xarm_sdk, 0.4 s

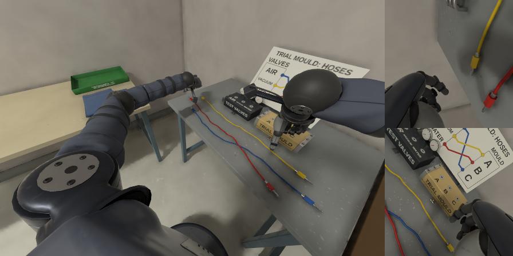R 484 -22 194, -4 -13 -99, 100 -9 -3, 52, tips 15 1 124, 16 92 124, 6 44 74, -10 40 66, -21 39 60. L 729 494 86, 29 69 -67, -92 39 0, 52, tips 15 -1 124, 16 -91 124, 6 -44 74, -10 -40 66, -21 -39 60. Base. Camera 116 46 507, 57 40 -72, 58 -81 0
right.set_servo_cartesian([484.4, -21.9, 194.4, -178.2, 7.9, 85.3])
right.set_gripper_position(457)
right.move_thumb(15.4, 1.0, 124.2)
right.move_index(15.5, 91.5, 124.4)
right.move_middle(5.9, 43.7, 74.2)
right.move_ring(-10.2, 39.9, 66.2)
right.move_little(-21.1, 38.8, 60.0)
left.set_servo_cartesian([728.8, 494.3, 86.2, -179.8, 48.1, -112.6])
left.set_gripper_position(456)
left.move_thumb(15.3, -1.0, 124.2)
left.move_index(15.5, -91.3, 124.4)
left.move_middle(6.1, -43.7, 74.0)
left.move_ring(-9.7, -40.4, 66.3)
left.move_little(-21.0, -38.8, 60.0)
base.move(0.0, 0.0, 0.0)

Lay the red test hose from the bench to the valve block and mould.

right.set_servo_cartesian([460.0, -52.5, 146.8, -176.7, 22.2, 77.3])
right.set_gripper_position(216)
right.move_thumb(16.5, 20.5, 106.8)
right.move_index(16.6, 70.8, 107.6)
right.move_middle(5.9, 43.5, 74.8)
right.move_ring(-10.3, 40.1, 65.8)
right.move_little(-21.4, 39.0, 60.6)
left.set_servo_cartesian([729.3, 494.7, 70.5, -179.8, 48.0, -112.6])
left.set_gripper_position(222)
left.move_thumb(16.5, -19.5, 106.8)
left.move_index(16.6, -70.6, 107.6)
left.move_middle(5.9, -43.5, 74.7)
left.move_ring(-9.8, -40.6, 66.2)
left.move_little(-21.4, -39.0, 60.6)
